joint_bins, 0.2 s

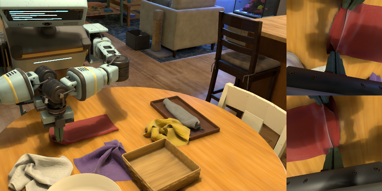R joints 115 28 -82 128 82 -99 99, 380 -77 44, 6 0 -100, 0 -100 0, 2. L joints 123 -1 -90 76 92 -90 -103, 501 -81 45, -5 -1 -100, 1 100 -1, 2. Torso joints 293. Base. Camera 1423 -283 717, -75 47 -47, 51 86 5

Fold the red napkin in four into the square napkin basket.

134 119 134 124 137 123 133 7 133 135 133 136 132 122 130 6 128 128 128 128
